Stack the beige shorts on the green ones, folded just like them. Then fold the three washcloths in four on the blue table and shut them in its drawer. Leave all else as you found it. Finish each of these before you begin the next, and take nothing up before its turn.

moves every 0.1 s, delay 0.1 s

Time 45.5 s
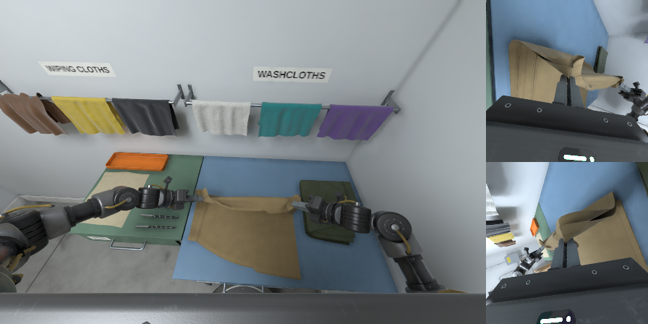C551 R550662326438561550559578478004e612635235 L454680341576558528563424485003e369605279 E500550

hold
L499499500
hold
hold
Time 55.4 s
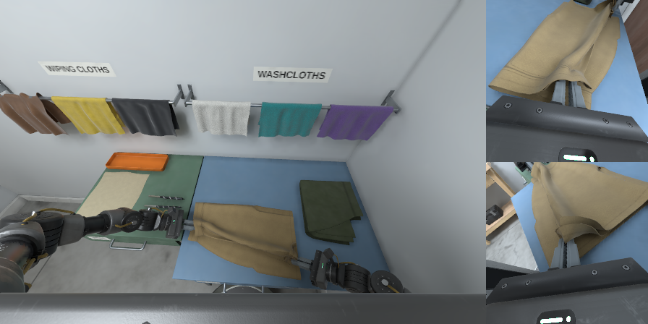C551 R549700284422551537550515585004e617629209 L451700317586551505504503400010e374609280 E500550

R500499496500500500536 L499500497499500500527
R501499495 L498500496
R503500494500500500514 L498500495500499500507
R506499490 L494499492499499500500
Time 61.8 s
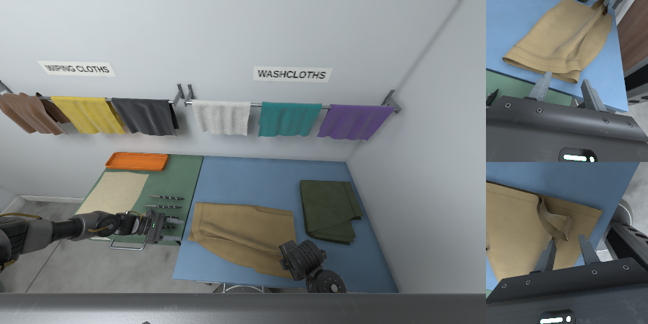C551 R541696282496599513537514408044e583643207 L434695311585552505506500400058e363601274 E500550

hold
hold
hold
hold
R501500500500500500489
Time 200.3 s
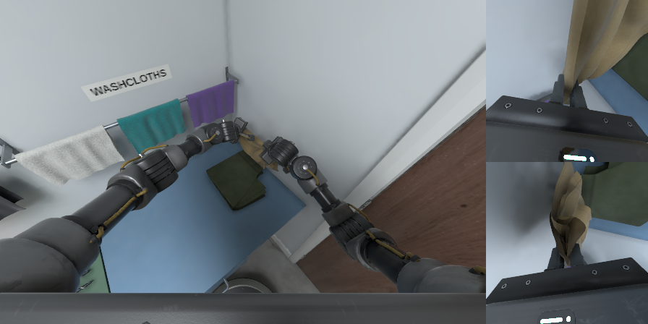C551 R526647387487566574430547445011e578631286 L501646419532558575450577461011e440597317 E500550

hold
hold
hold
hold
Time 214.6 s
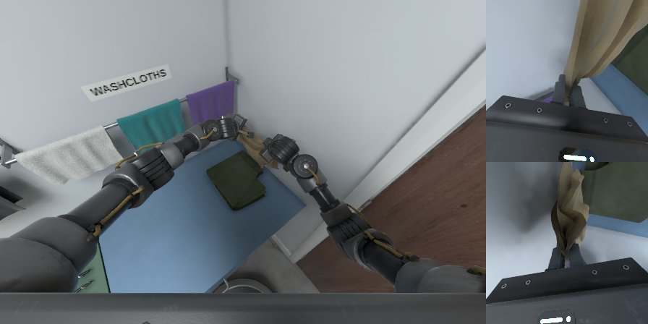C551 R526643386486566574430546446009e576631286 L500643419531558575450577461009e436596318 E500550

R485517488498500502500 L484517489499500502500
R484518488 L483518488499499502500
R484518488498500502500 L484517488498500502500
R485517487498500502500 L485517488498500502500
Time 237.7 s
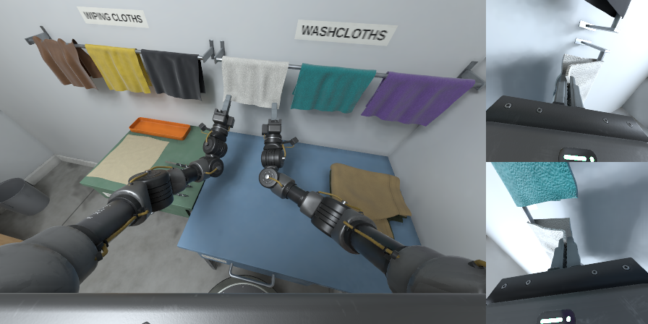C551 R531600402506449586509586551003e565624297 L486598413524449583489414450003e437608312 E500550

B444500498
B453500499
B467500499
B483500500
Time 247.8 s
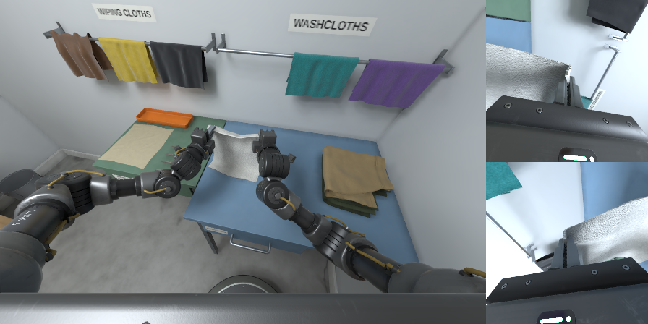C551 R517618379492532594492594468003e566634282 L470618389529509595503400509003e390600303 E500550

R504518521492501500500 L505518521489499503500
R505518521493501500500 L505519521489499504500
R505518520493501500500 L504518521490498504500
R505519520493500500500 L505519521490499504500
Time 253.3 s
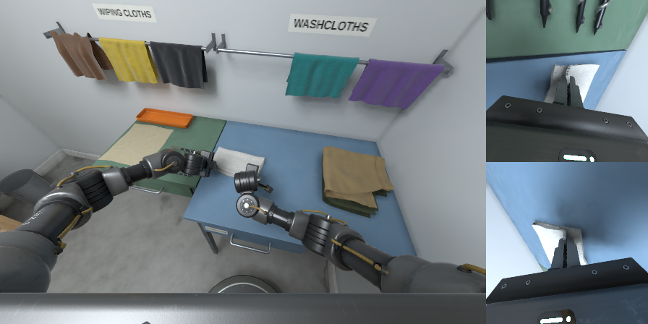C551 R512669366516574565477567429003e557631287 L465669384521575562524434571002e397602305 E500550

hold
R501499501500500500506 L500499501500500500510
R501498503500500500512 L501498502500500500513
R501497503 L501497503
R501497503500500500513 L502497503500500500507
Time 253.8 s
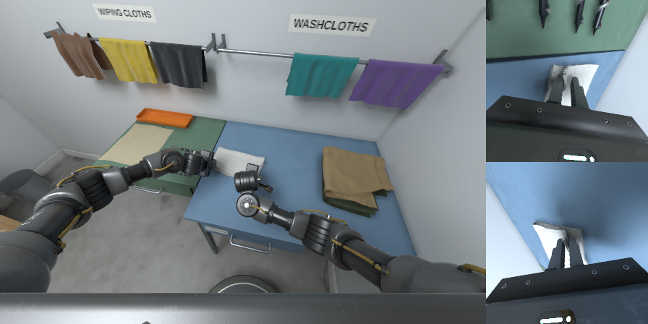C551 R512669366516574565477567430015e557631287 L465669384521575562524434571015e397602306 E500550

R501497503 L501497503
R501497503 L501497503
hold
hold
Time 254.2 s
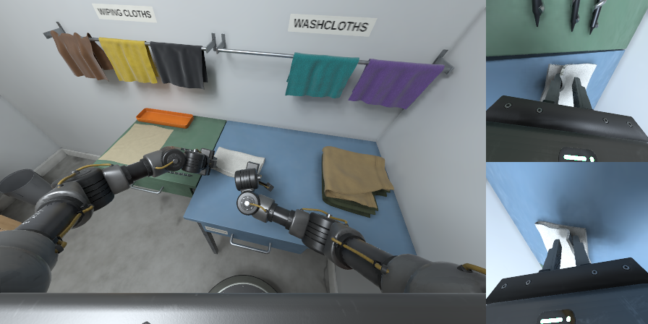C551 R512668367517574565477567429023e557631287 L465668385521575562524434571022e397602306 E500550

hold
R499499495 L499498495
R497498490 L497497489
R495495483 L494495482
R494491478e510483523 L492493478500500500503
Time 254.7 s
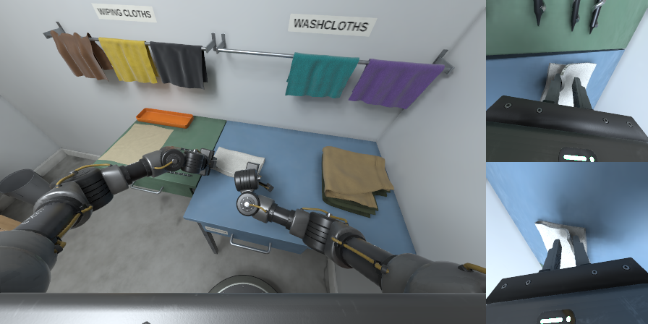C551 R512667366516574565477567430023e557630288 L465667384521575562524434571022e396602306 E500550

R493487476501500500500e513471537 L492488477
R496485479502500499500e514462543 L494486480e484493495
R499490487e513471530 L497488488
Re514487512 L499494495
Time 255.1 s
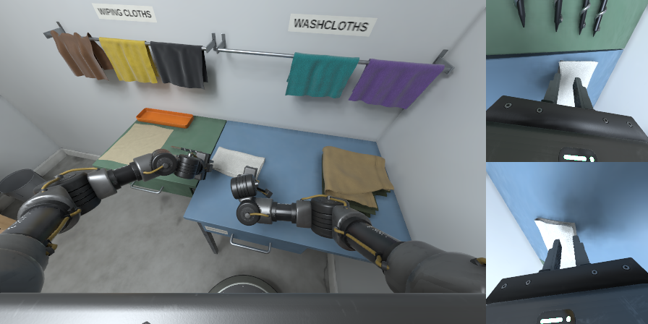C551 R509663358516573567478569431023e562621300 L462663376521575562524434571025e390601303 E500550

R501500498499501500500e515501500
Re515503497
Re515503496
hold
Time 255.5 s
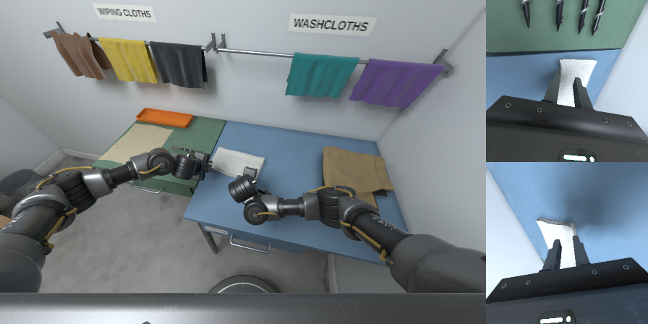C551 R509662356517572567477569431023e567618303 L462662374521575562524434571025e388600302 E500550

Re513504495
hold
R501499499501500500504e512503496 L500499499
R499492495502499500500e510495503 L499493495
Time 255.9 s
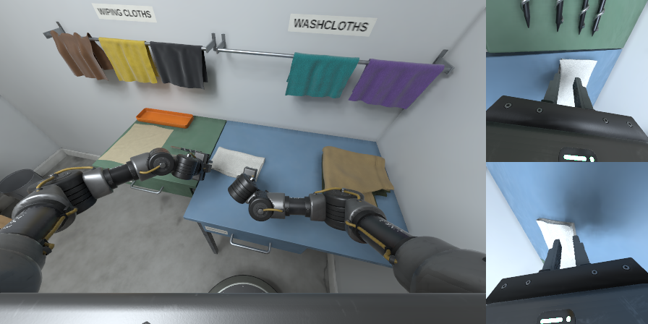C551 R509662356518572567477569431023e571619301 L462662374521575562524434571025e389600302 E500550

R500484490503499500507e510486511 L496485490500500500504
R503479486504498500500e512480516 L496479488
R510480486504497499500e517478517 L496478489500500500504
R515481487504496499500e521478514 L497480492
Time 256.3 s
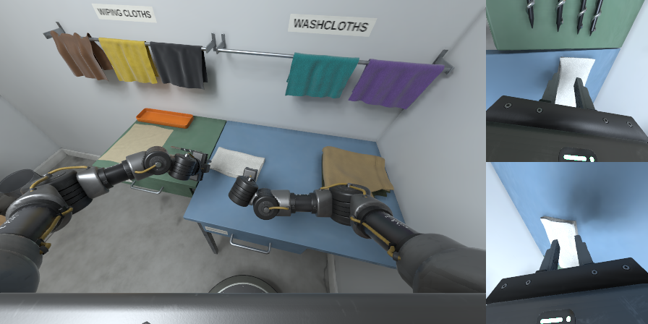C551 R510657353517570570478571434030e575615304 L461658371521575562524434571029e386598302 E500550

R519482489504496499506e523478512 L499481493
R520483489503496499500e525481508 L499483494
R520483490503495499500e526483505 L499483494500500500505
R519483490503495499500e526482504 L498483495
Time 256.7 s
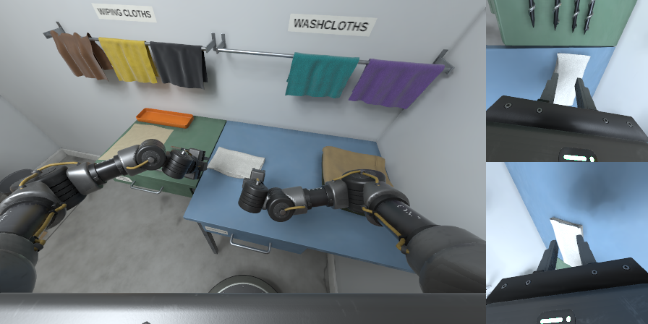C551 R516650349514566574483575436036e583606309 L460650368521575562524434571033e384595302 E500550

R519483491504495499504 L498484495
R517486492503496500500 L498486496
R513489494502497500500 L499489497
R507494496
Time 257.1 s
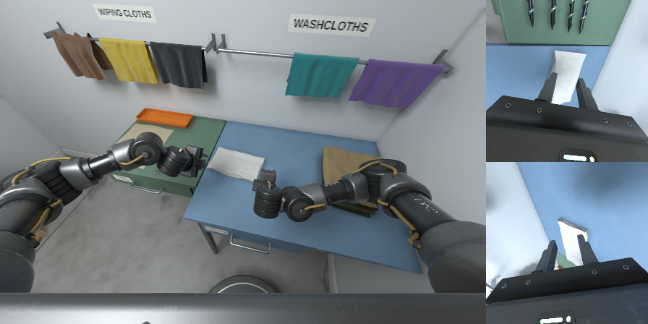C551 R523644345509562578487578439040e593598311 L459644367521575563524434571038e383592304 E500550

L500497499500500500503
L500500500
hold
hold
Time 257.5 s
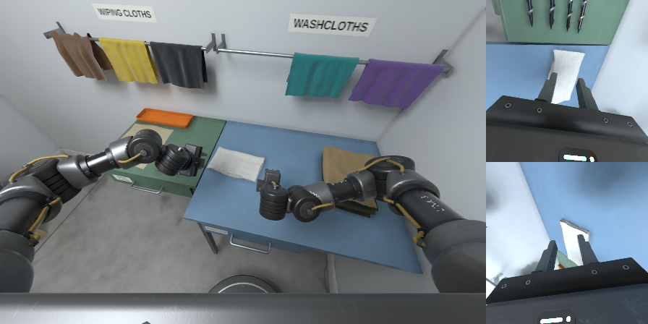C551 R524643344508562578488579439040e595597312 L459642366521575563524434571041e383591304 E500550

hold
hold
B501500496
B506500483
B513500465
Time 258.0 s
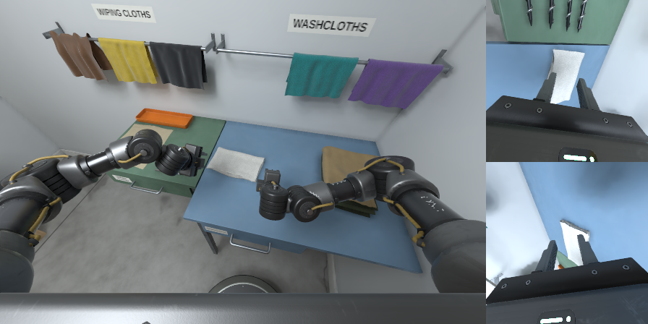C551 R525643344508562578488579439040e595597312 L459643366521575563524434571041e383591304 E500550

R503501502 L502501502 B519499449
L503502503 B522499440
R503501501 L503501502 B522499439
B519499449
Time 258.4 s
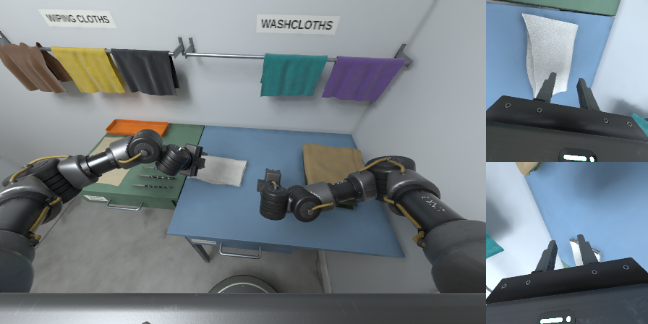C551 R525643344509562578488579439040e593597312 L459643366521575562524434571041e381591300 E500550

B513499463
L498498497500500500500 B506500483
R498499499 L497499498
R497499499 L497499498
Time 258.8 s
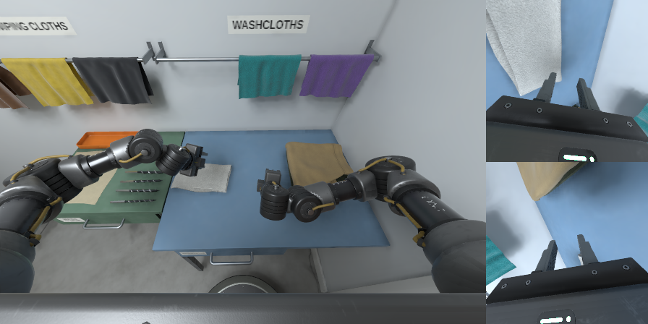C551 R525643344508562578488578439040e595596311 L459643366521575562524434572041e383591304 E500550

hold
hold
hold
R501500500
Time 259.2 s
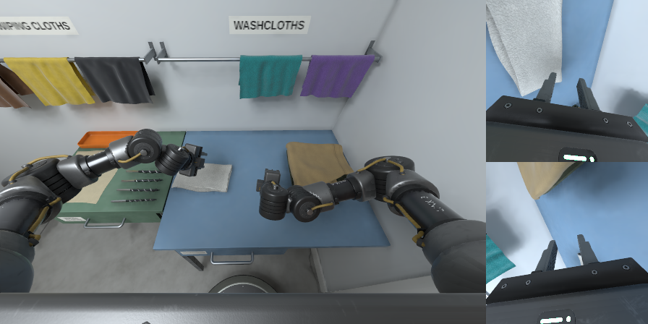C551 R524643344508562578488579439040e595597311 L459643366521575562524434571041e383591304 E500550

hold
hold
hold
hold
L501501500499497498500
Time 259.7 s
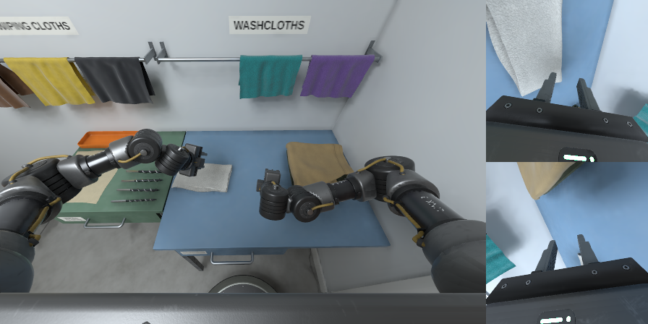C551 R525643344508562578488579439040e595597312 L459643366521575562524434571041e383591304 E500550

L501503500498493495500
L502505500496489492500
L503507500495486490500
L504507500495484488500
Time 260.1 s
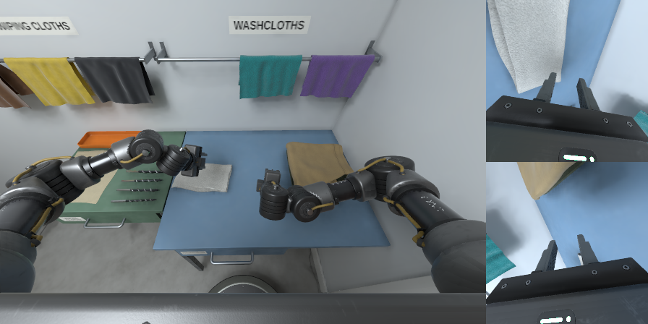C551 R525643344508562578488579439040e595597312 L459644366520576562512435575041e384592304 E500550

L505508499495483488500
L505508499495482488500
L506508499495482489500
L506508500495482489500
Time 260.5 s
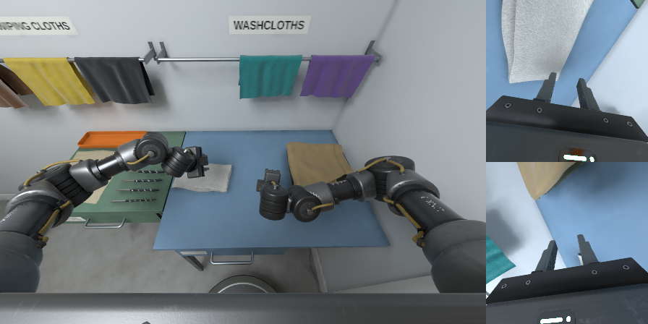C551 R525643344508562578488579439040e595597312 L461647366518577561485441579041e387596304 E500550

L507508499495483489503
L507508500495482489500
L509508499495482489500
L509509499496482490500
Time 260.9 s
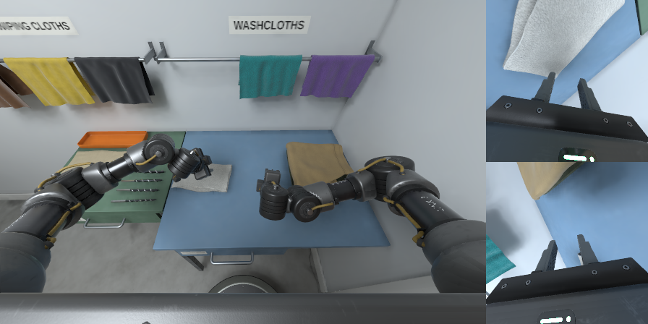C551 R525643344508562578488579439040e595597312 L464650366516579560459450576044e392600304 E500550

L509509500496482490500
L510510499496481490500
L511509499496481491500
L513509499497481491500
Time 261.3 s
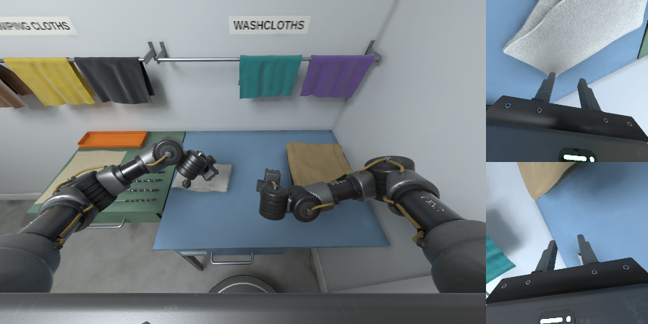C551 R525643344508562578488579439040e595597312 L467654366512580559435462566044e398604305 E500550

L514508500497481492500e525509504
L516509499497480492500e528510504
L516507499498480492500
L517508498498480492500
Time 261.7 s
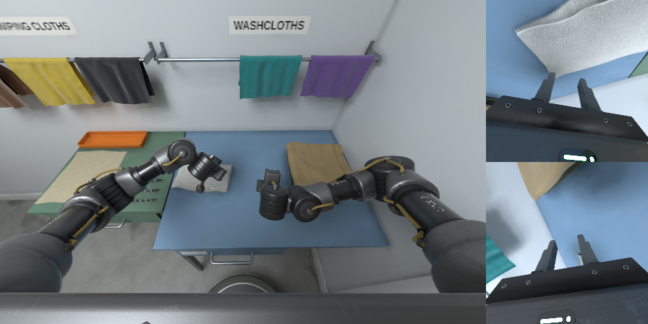C551 R525643344508562578488579439040e595597312 L473657366506581558417472548044e407608306 E500550

L517508499498480493500
L518509499498480493500
L517510499499481493503
L516515499499482494500
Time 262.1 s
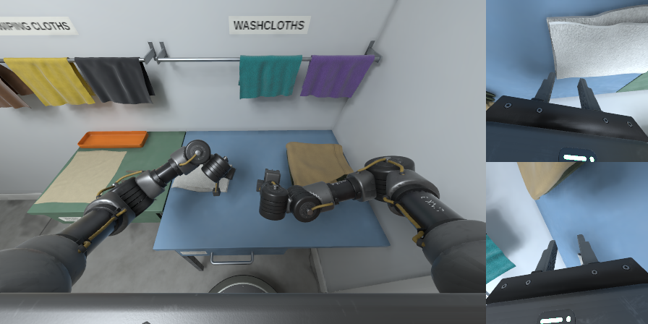C551 R524643344508562578488579439040e595597312 L479660365499583556405482525044e420613306 E500550

L513521499499485495500
L508523499500491497500
L503522499
L500514500
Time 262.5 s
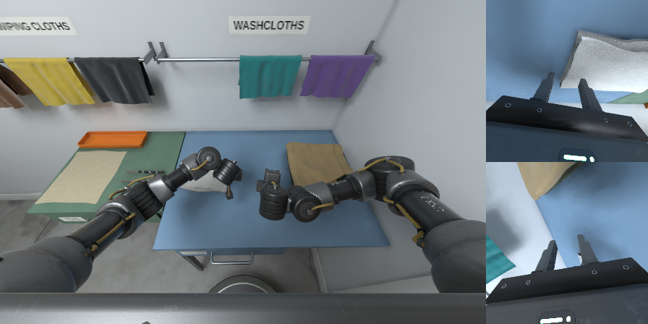C551 R524643344508562578488579439040e595597312 L483668365494583555401488509047e426616304 E500550

L499506500
hold
L500500499500500500500
hold
L500500500
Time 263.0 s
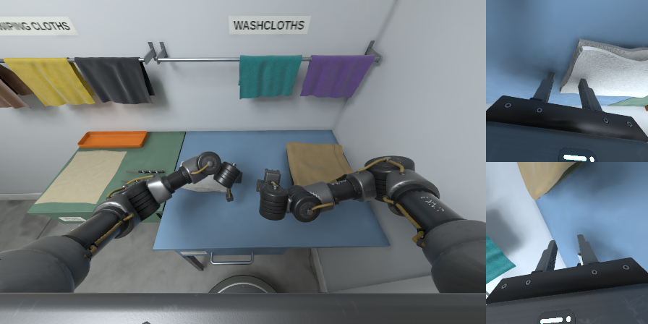C551 R524643344508562578488579439040e595597312 L483670365494583555401488509047e424615304 E500550

L500501500
L500503500
L500504500
L500503500
hold
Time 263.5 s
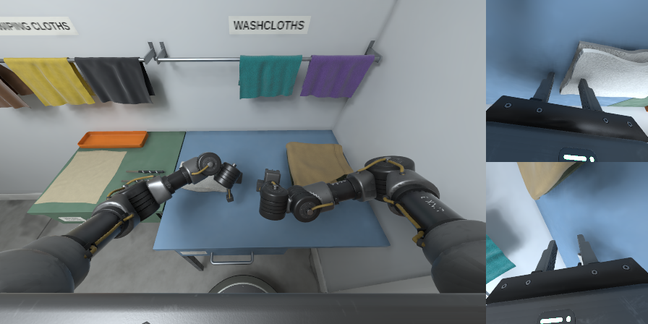C551 R525643344508562578488579439040e595597312 L483671365494583555401488509047e424615305 E500550

hold
L499502500500500501494
L498502500500500501490
L497502500500500502500
L496502500499500503487
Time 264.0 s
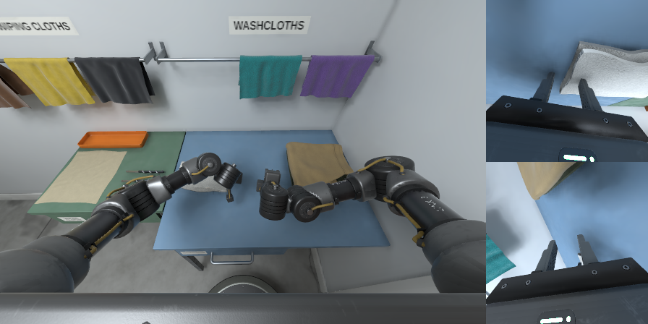C551 R524643344508562578488579439040e595597312 L483671365494583556401487509045e424615305 E500550

L496502500500500503500
L496502500500500503495e503498503
L495502501500500504500
L495502501500500505495
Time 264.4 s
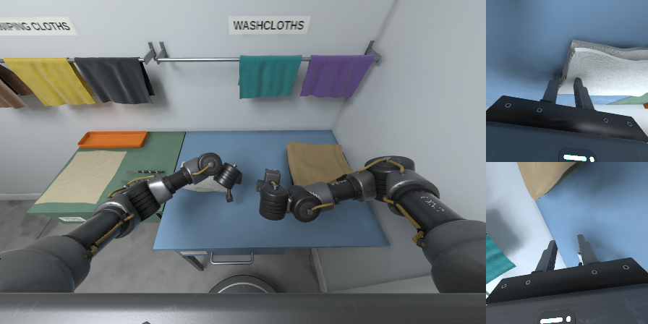C551 R524643344508562578488579439040e595597312 L482671365492583556402484509027e424615305 E500550

L495502501500500505500
L495502500500500506495
L495502500500499505500
L496502500500499504495
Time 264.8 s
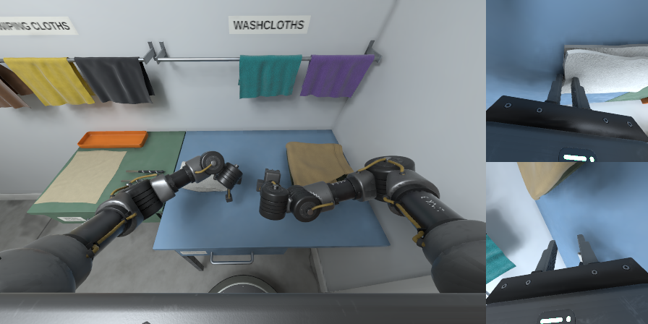C551 R524642344508562578488579439040e595597312 L481671365487582556403478509018e427615306 E500550

L495502500500500503500
L495501501500500502496
L495501501
L497501500500500500497
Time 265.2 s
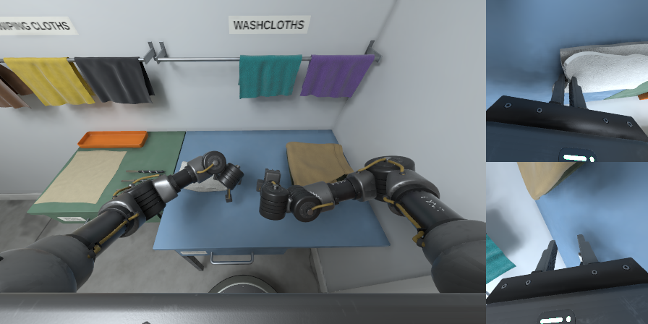C551 R524642344508562578488579439040e595597312 L480671365484581556404474509010e428615305 E500550

L497501500
hold
hold
hold
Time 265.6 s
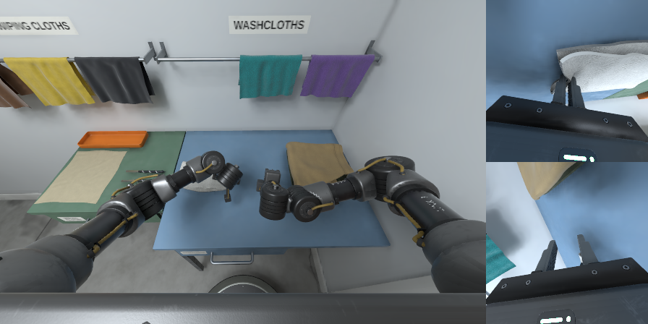C551 R524642344508562578488579439040e595597312 L479671365483581556404474509006e427615305 E500550

hold
L499501500
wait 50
L499496499499500499500
L497490500498500497500
L493483500498500495500e499514486
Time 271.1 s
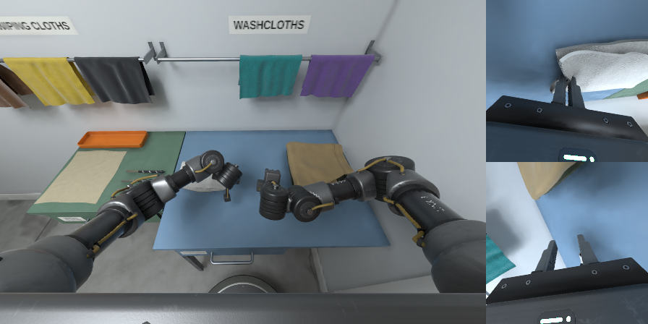C551 R524642344508562578488579439040e595597312 L478670365484581556404475509006e427615305 E500550

L489478501498499493500e499521481
L486478501498499491500e505525475
L485477502498500491500e516527471
L483478503498500491500e529530465
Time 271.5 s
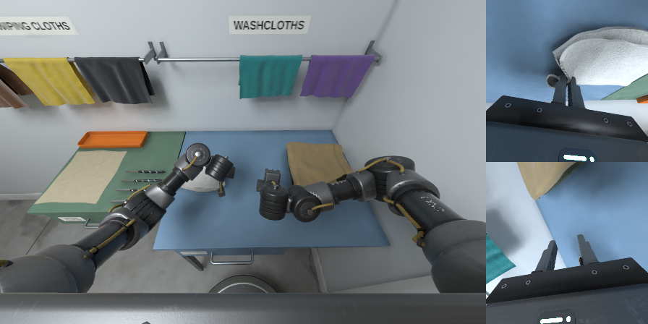C551 R525643344508562578488579439040e595597312 L475662366492584553402485509006e428622299 E500550

L481481502497499492500e539527465
L485489500498499495500e529516476
Le514507489
L498499499
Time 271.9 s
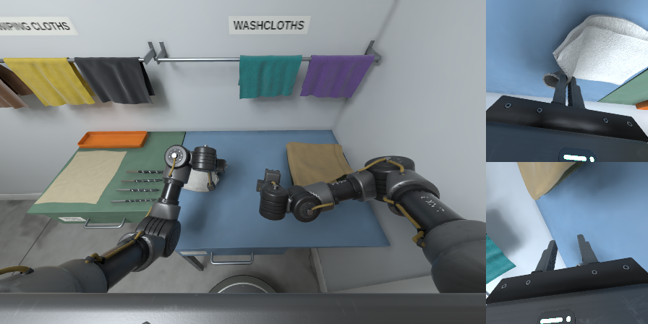C551 R524643344508562578488579439040e595597312 L469657366500587550401495509006e439632287 E500550

L499500500
hold
hold
hold
hold
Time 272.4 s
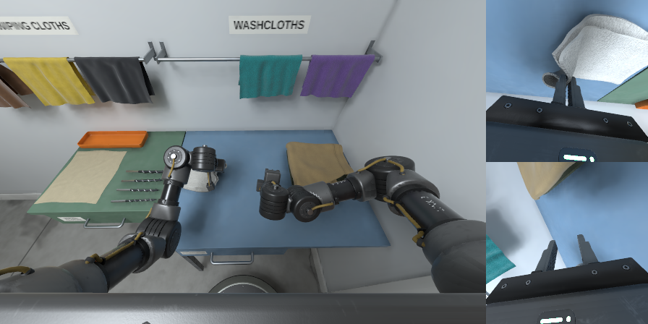C551 R524643344508562578488579439040e595597312 L468656366500586551401494509006e440632286 E500550

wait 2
L497498501503499498500
L494495501506499495500
L488493501510499492500
L485492501512500489500
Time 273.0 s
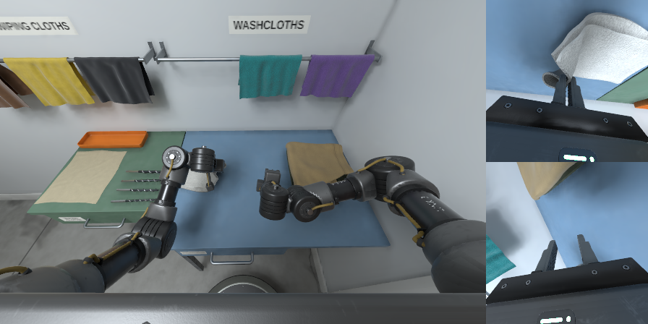C551 R524643344508562578488579439040e595597312 L467656367501584554400496508006e434632286 E500550

L482494500511501486500
L481494500509501484490
L480495501506502485500
L479496502503502487500
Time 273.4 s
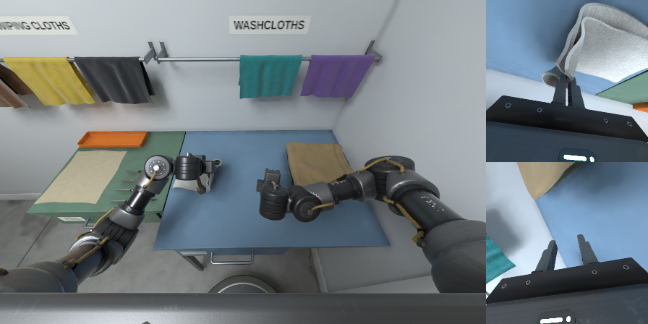C551 R525643344508562578488579439040e595597312 L462654367513576564401511508006e407629283 E500550

L478499502500501489500
L477501502497501490500
L477504502496501492500e481492496
L477505502496501493500
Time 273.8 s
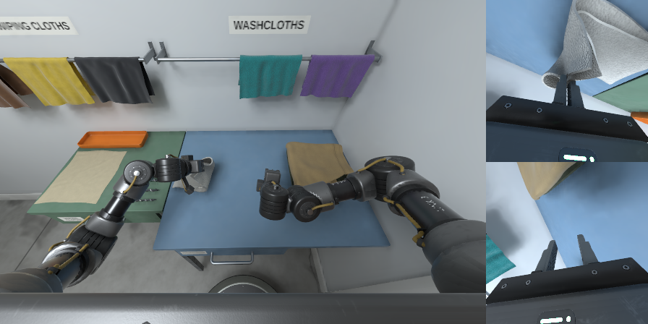C551 R524643344508562578488579439040e595597312 L453653368525572565404525509004e396628277 E500550

L477506502496501494500
L477506502496501494500
L478507502495501494500
L478508502495500494500
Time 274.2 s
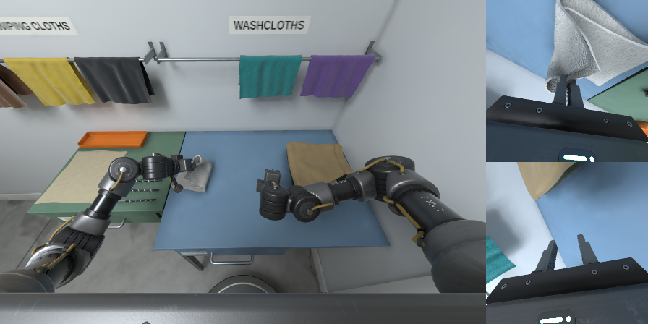C551 R525643344508562578488579439040e595597312 L445655368532573560406534509004e390625276 E500550

L480509501495501493500
L480511501496501492500
L481513501496501491500
L483514501497501491500
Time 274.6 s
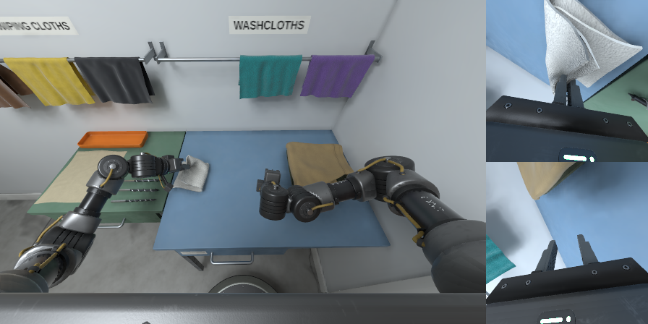C551 R524643344508562578488579439040e595597312 L437658369539573555410542508004e386623276 E500550

L487512501498501492500
L491510500499501494500
L495505500
L498502500499500498500
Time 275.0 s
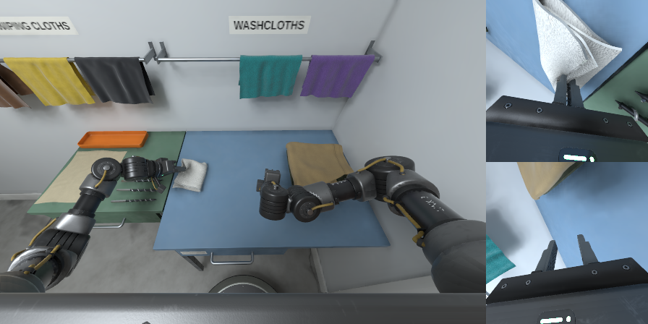C551 R525643344508562578488579439040e595597312 L432663369548571552415552507004e384623274 E500550

hold
hold
hold
hold
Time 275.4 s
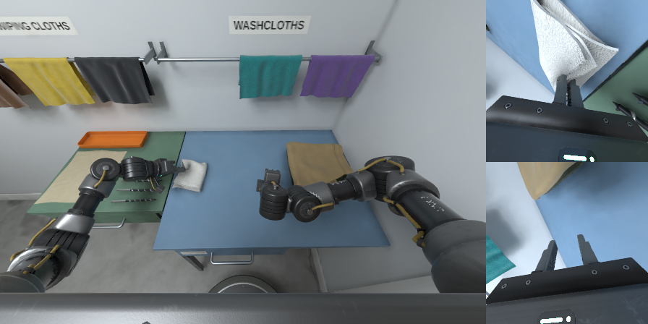C551 R525643344508562578488579439040e595597312 L431664369549570552416553507004e384622274 E500550

hold
L498501500
L496502500500501499500
L493504499500501498500
L491505499499501497500
L490507499
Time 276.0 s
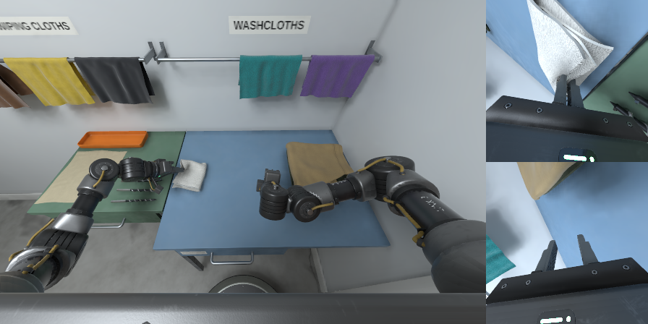C551 R524643344508562578488579439040e595597312 L429665369550570551416554508004e383622274 E500550

L490507499499500498500
L492505499499500498500
L493504499
hold
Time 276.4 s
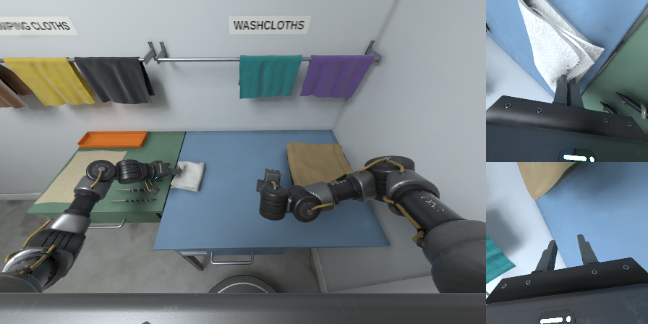C551 R525643344508562578488579439040e595597312 L426667369552569550418557507003e382622274 E500550

L498501500
hold
hold
L501499500500500500510
L503498500500500500512
